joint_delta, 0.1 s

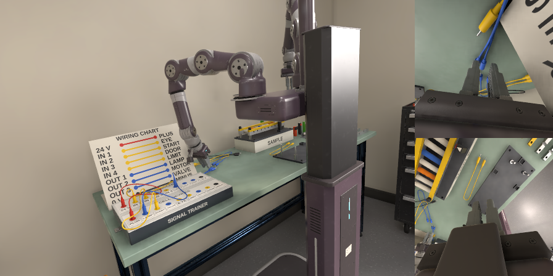R joints 42 13 5 123 0 39 3, 300 -399 1179, 1 0 -100, -70 -71 0, 13. L joints 22 74 6 109 -75 -30 -19, 383 203 863, 17 -45 -88, 94 35 0, 19. Torso joints 873. Base. Camera -532 777 1240, 82 -54 -22, -57 -82 -12

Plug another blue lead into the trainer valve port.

L499508502492505499495500 B500500500
